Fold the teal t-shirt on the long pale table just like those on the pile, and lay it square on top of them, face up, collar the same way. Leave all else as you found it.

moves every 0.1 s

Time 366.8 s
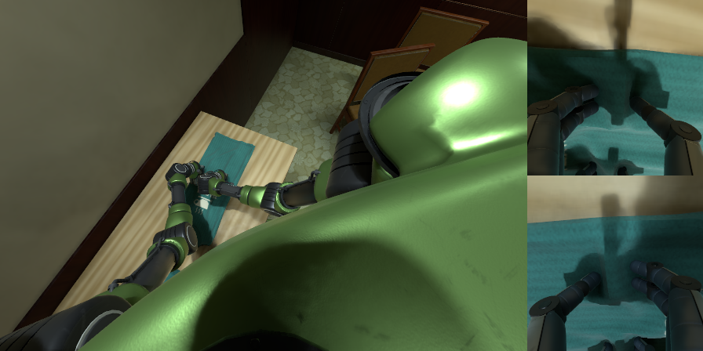C568 R443737329500600500466500406034t500474646i512525647m488526647e512647287 L409737341500600500533500594036t500526646i512473647m488473647e433645252

Rt500506500i500494500m500495500 L501502499t500494500i500505500
Rt500506500i500494500m500495500 Lt500494500i500505500m500506500
Rt500506500i500494500m500495500 Lt500494500i500505500m500506500
Rt500506500i500494500m500495500 Lt500494500i500505500
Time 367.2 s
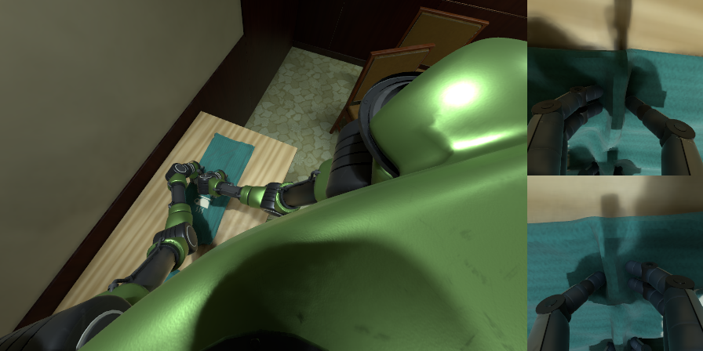C568 R443737329500600500466500406023t500480646i512520647m488522647e513647286 L409737341500600500533500594025t500520646i512478647m488479647e433645252

Rt500506499i500494499m500495500 Lt500494500i500505500m500506500
R501502500t500506499i500494499m500495500 L501503499t500494500i500505500m500506500
Rt500506500i500494500m500495500 Lt500494500i500505500m500506500
Rt500505500i500495500m500495500 Lt500494500i500505500m500506500
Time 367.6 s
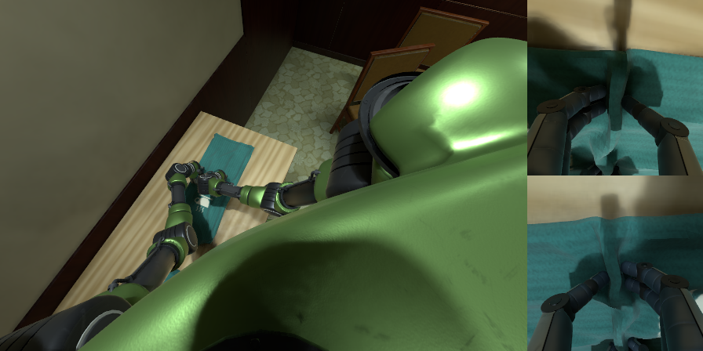C568 R443737329500600500467500406014t500486646i512515647m488518647e512647287 L409737341500600500533500594016t500515646i512481647m488483647e433645252

Rt500505500i500495500m500495500 L501503498t500493500i500505500m500506500
Rt500507500i500494500m500494500 Lt500498499i500506500m500507499
Rt500502499i500494499m500494499 L501503498i500506500m500507499
R501501499i500494499m500494499 Li500507499m500507499
